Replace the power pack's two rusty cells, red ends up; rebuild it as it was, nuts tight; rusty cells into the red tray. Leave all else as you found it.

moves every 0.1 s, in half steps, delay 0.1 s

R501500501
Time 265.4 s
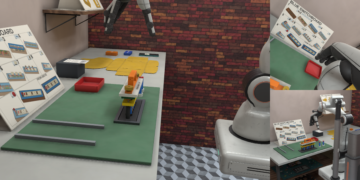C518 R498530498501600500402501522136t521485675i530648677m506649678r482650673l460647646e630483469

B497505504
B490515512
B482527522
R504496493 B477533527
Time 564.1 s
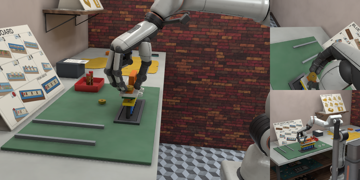C518 R499565447501600501415501448029t520541676i533589677m510594679r486560581l469559574e627518455

R499498501497432500500i500502501r500499505l501496504
R500498500497452500500t501500500m500499499r499499503l501498506
Rt501500500i500501500m500499500r499499503l501499504
R501498501499496499500t500501500l501500503
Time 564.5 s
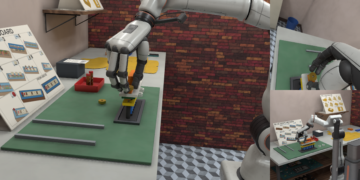C518 R499565447500600501432501427029t521541676i533590678m509593678r486558586l469556579e618518456

Rr500500503l501500502
Rr500500503l501500502
R500498500m500498500r500499506l500500505
Ri500496500m500494500
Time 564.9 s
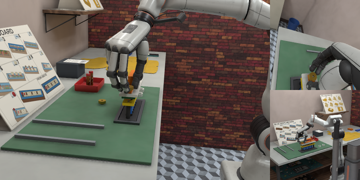C518 R499565447501600500432501426029t521541677i533591678m509592678r486558591l470556582e618518456

R503498500500504500500
R503498500500506500500i500496500m500495500
R501498501501508501500t500507499m500497499l501500499
R501498501501524501500t502519495i499493498m500492496r500501497l501500497
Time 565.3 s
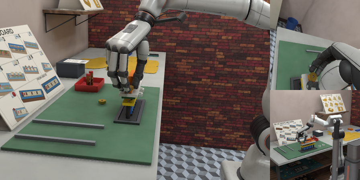C518 R499565447501600501428501431020t521545676i534587678m509586678r486557594l470556584e619518456

R503498500499550501500t503531490i498487495m499487493r500500496l501501496
R503498500499564501500t503525491m499488494r500500496l501501496
R501496499500564503500t503526491i498487496m499487495r500500496l501501496
R501496499501562501500r500500496l501501497
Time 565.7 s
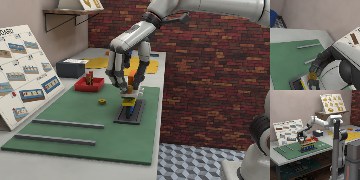C518 R499566447501600500406501465016t521548676i534586677m508584677r486557589l470557580e630518455

R501496499501560501500r500501496l500501497
R500498500501560501500t502524492m500488495r500501496l500501497
R500498500501560501500t502522493i498489496m500489495r500501496l500501497
R500498500500560500500t502519494i498490497m500491496r500501496l500501497
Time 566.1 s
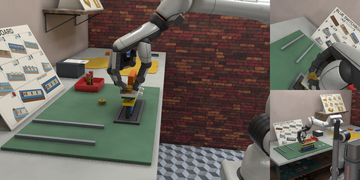C518 R499565447500600499401500516016t521547676i534585678m509584677r486558583l469558575e634519456

R500498500501564499500t502518494i498491497r500501497l500501497
R500498500501570499500t502517495i498492498m500492497r500501497
R500498500503570500500t502516495i498492497r499502498
R501498501503544500500i498493497m499488495l500500499
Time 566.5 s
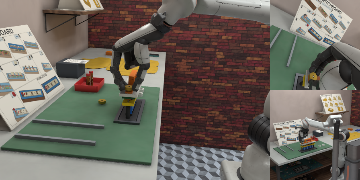C518 R499565446499600499418500557018t519546676i533584677m510589679r486559580l469559573e629518457

Rt505516495i499495498m498488495r499502499
Ri499497499m498486494
Rt506518495m498485493
R503498506500502497500t505514496m498488495
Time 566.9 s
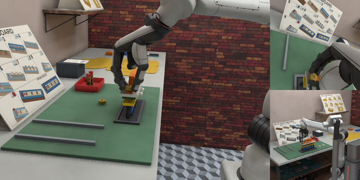C518 R499565446499600500421499562019t519546676i533583677m510589679r485561579l468559572e628518457

Rt501505499i500499500m499496499
Rt499500500i501500500m500501500
Rt500499500i500501500m500501500
Rt500498500i500502500m500502500
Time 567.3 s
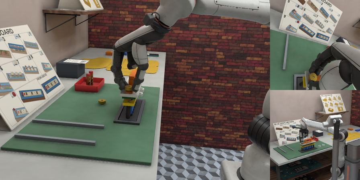C518 R499565446499600500422499562022t519544676i534584677m510590680r485561579l468559572e627518457

Rt500498500i500503500m500503500
Rt500495500i500506500m500506500r500499502l500499502
Rt501496500i500507500m499504499
Rt502498500i500505501m499501499r500497508l501497507
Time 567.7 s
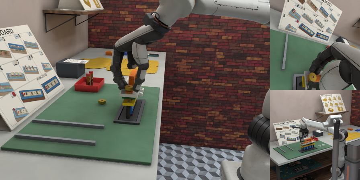C518 R499565447500600500422500563032t519539676i533591677m510595679r486560581l468558574e627518457

Rm499499499r500498506l501499504
R500496500r501496506l502498507
R500484500r501498505l501499506
R501468501
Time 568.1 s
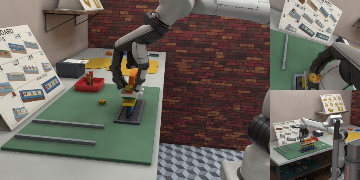C518 R499563447500600500422500563033t521539676i533593678m509594678r487556590l469555583e627518457

R501460501i500501500r500500503
R501458501r499501502l501500501
R496454510500496500500r499501502
R486452523500492500500
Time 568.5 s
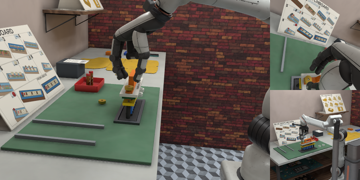C518 R499554447500600500421500562033t521539676i533594678m509594678r486556593l470556584e625518456

R469466548499488499500r500501501
R452480573500482500500
R442494586500478500500
R440498588499478501500
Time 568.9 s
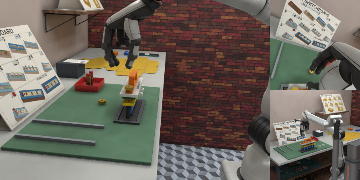C518 R489549461501600500414501551033t521539676i533594678m509594678r486557593l470556584e617518455

R445500583500478503500
R450504578501478504500
R463526559501480504500
R473554541500482503500
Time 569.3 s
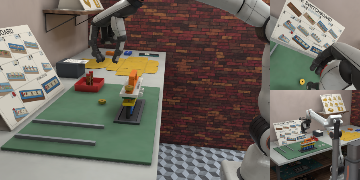C518 R478552477501600500407501536033t521539676i533594678m509594678r486557593l470556584e608519457

R482580527500480503500
R490598518500478503500
R496606513500478503500
R499598507500482503500
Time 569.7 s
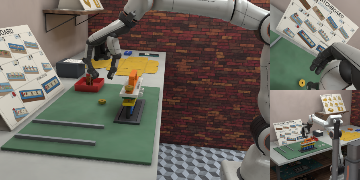C518 R475574482501600500402501518033t521539676i533594678m509594678r486557593l470556584e609519458

R500580503501488501500
R503554500501494501500
R504526499
hold
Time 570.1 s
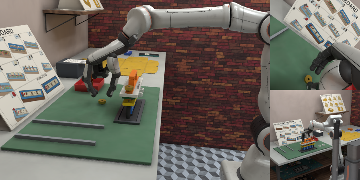C518 R475584482501600500401501514033t521539676i533594678m509594678r486557593l470556584e609519458

hold
R503514500499498501500
R503528500
R503528500
